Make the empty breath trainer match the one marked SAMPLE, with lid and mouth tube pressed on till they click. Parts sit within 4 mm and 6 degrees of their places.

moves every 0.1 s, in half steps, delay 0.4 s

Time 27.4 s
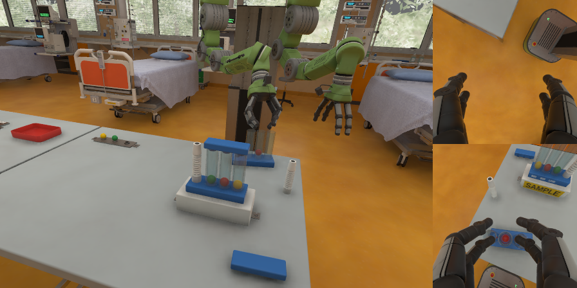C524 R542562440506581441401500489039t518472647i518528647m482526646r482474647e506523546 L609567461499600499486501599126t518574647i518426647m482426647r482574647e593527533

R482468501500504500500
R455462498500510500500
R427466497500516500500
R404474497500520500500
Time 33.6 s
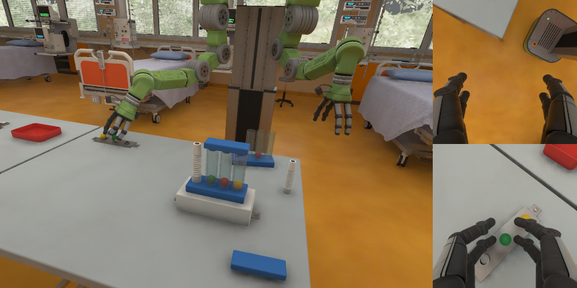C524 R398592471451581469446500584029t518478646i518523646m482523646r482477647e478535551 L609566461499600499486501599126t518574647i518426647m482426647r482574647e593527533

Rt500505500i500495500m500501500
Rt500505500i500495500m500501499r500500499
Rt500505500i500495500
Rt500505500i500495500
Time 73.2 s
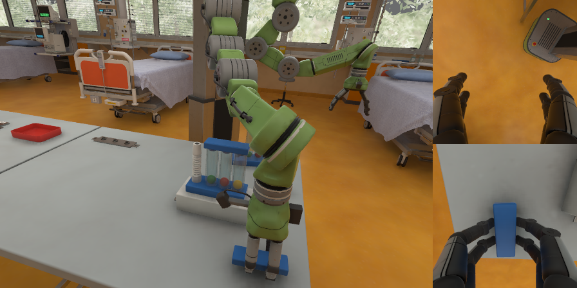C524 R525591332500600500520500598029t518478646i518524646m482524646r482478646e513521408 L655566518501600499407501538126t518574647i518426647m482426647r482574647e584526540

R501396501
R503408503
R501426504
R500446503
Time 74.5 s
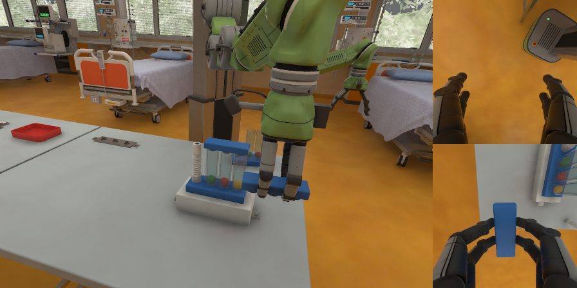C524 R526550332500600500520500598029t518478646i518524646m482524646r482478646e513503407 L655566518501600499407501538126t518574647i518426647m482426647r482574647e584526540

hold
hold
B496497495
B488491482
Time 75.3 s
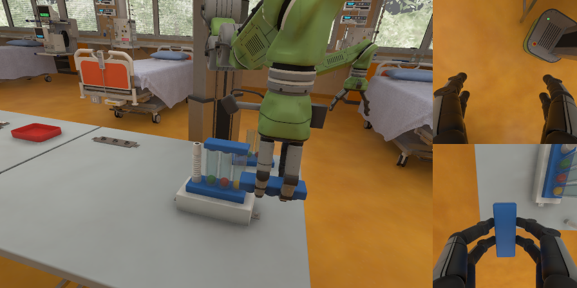C524 R521550333499600500522500597029t518478646i518524646m482524646r482478646e508502408 L654567515500600499408500540126t518574647i518426647m482426647r482574647e582528539

B451466430
B452467430
B456470435
B461474443
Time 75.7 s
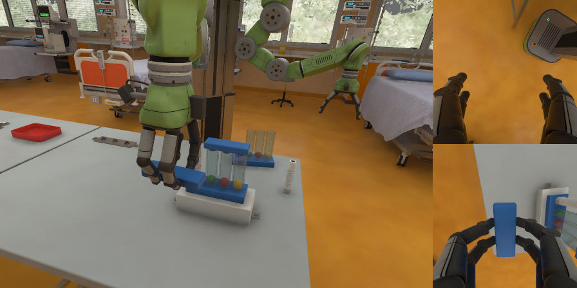C524 R467550341500600500539500592029t518478646i518524646m482524646r482478646e469502417 L629566498500600499416501555126t518574647i518426647m482426647r482574647e564528534

B470479455
B480486469
B490493485
hold
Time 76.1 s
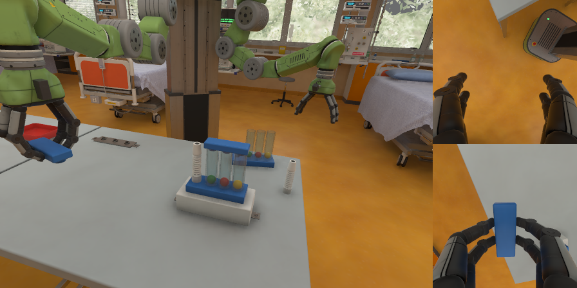C524 R415550358501600500554499584029t518478646i518524646m482524646r482478646e435502430 L602566485500600499427501568126t518574647i518426647m482426647r482574647e547528531

hold
hold
hold
hold
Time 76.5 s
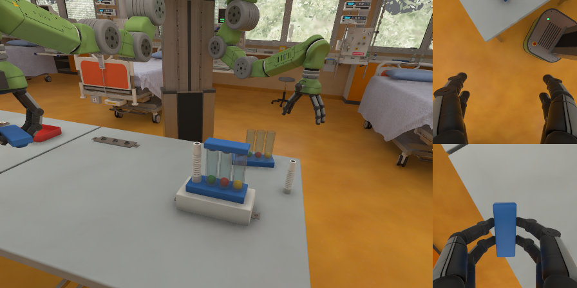C524 R393550369501600500560500580029t518478646i518524646m482524646r482478646e415502442 L590566481501600499433501574126t518574647i518426647m482426647r482574647e537528531

hold
hold
hold
hold
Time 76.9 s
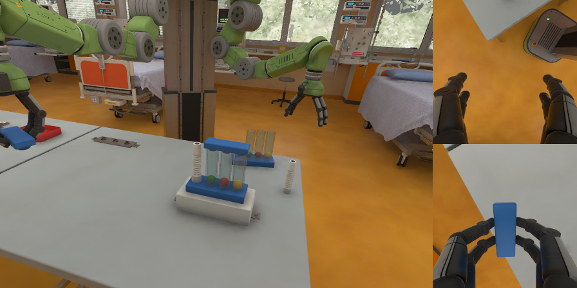C524 R395550368500600500560500580029t518478646i518524646m482524646r482478646e415502441 L591567480500600499432501574126t518574647i518426647m482426647r482574647e537528531

R511486500500498500500
R520474501500496500500
R542466499500494500500
R568464497500490500500
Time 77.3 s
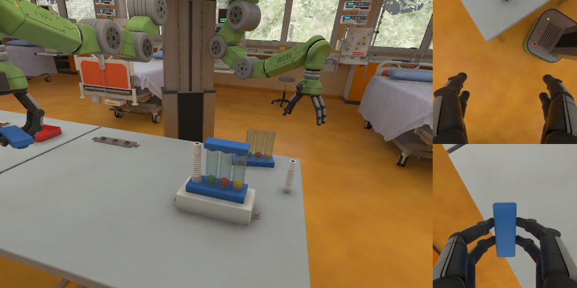C524 R395550368500600500560500580029t518478646i518524646m482524646r482478646e415502441 L591566480500600499432501574126t518574647i518426647m482426647r482574647e537528531

R591466497500488500500
R603472499500488500500
R607478504500490500500
R609480508500490500500
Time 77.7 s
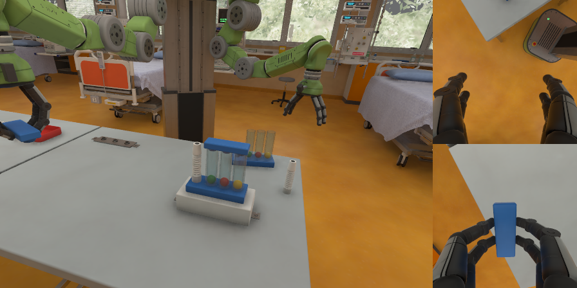C524 R403544367500600500556500583029t518478646i518524646m482524646r482478646e420498441 L590566481500600499432501574126t518574647i518426647m482426647r482574647e537528531

R606482514500490500500
R604486518501492499500
R605488522501492499500
R605490525501492499500
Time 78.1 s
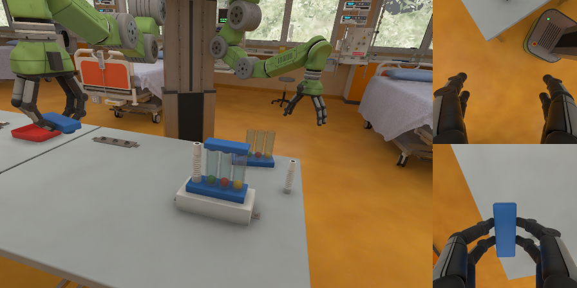C524 R423540367500600500550500586029t518478646i518524646m482524646r482478646e428497442 L591567480500600499432501574126t518574647i518426647m482426647r482574647e537528531

R604492529500492500500
R602492533500492500500
R601494537501492499500
R599496542501492499500
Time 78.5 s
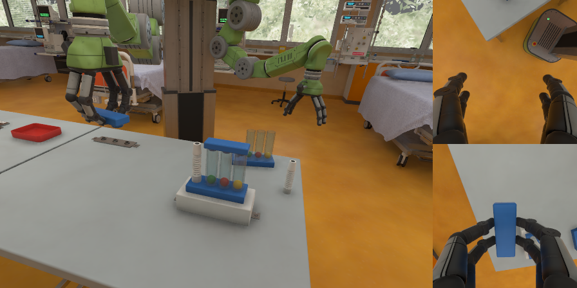C524 R446537371500600500544500590029t518478646i518524646m482524646r482478646e438497444 L591566481500600499432501574126t518574647i518426647m482426647r482574647e537528531

R599498544501492499500
R596500547499494499500
R594502551499494499500
R593502556501492499500
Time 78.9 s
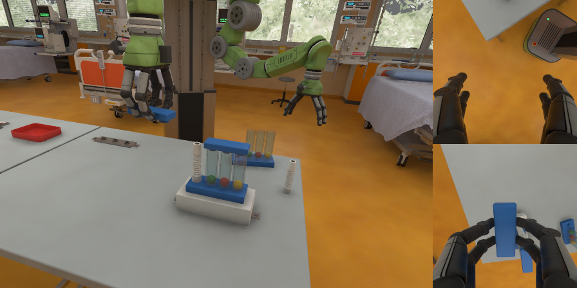C524 R471536379499600500538500592029t518478646i518524646m482524646r482478646e451497449 L591567481500600499432501574126t518574647i518426647m482426647r482574647e537528531

R589504560501492499500
R586508562501492499500e537502528
R584510564500490500500e534500531
R583510568500490500500e534506531
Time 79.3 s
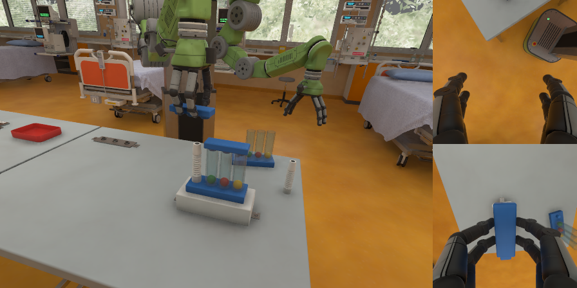C524 R490536388499600500534501594029t518478646i518524646m482524646r482478646e458499454 L591567481500600499432501574126t518574647i518426647m482426647r482574647e537528531

R578514572501490499500t500526489m500462480r500536482e533516529
R574516573501490499500e530514532
R571520576501490499500e527512535
R567522577500488497500e526512536
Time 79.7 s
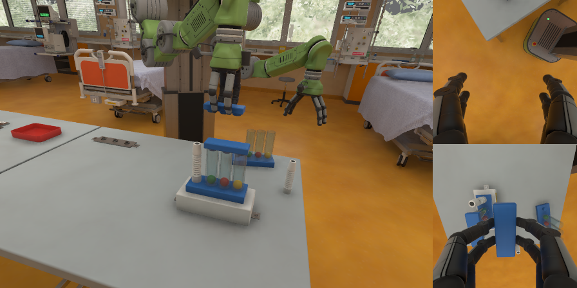C524 R511539404499600500527500596029t518478646i518524646m482524646r482478646e468500462 L591567481500600499432501574126t518574647i518426647m482426647r482574647e537528531

R564530580500488500500
R559534581500488500500
R554544578501486499500
R547550574500486497500
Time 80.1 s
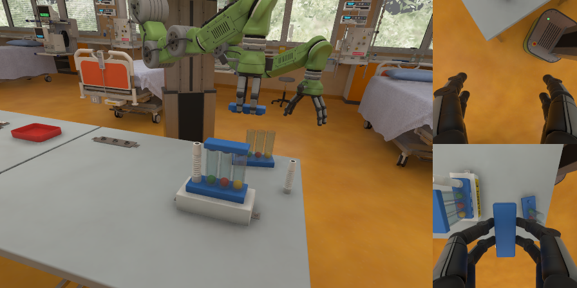C524 R525542418499600500520500598029t518478646i518523646m482523646r482478646e472502468 L591567481500600499432501574126t518574647i518426647m482426647r482574647e537528531

R532556558501488499500
R518552540501490499500
R508542523
R501530510
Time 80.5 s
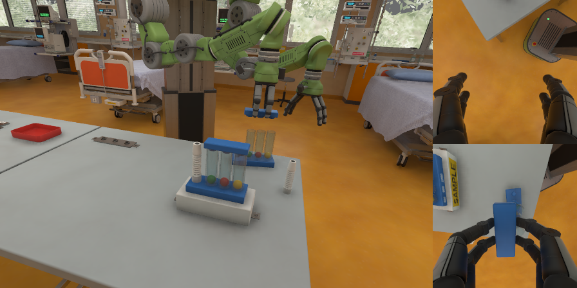C524 R538551434499600500510500599029t518478646i518523646m482523646r482478646e477508476 L591567481500600499432501574126t518574647i518426647m482426647r482574647e537528531

R498516504
hold
hold
hold
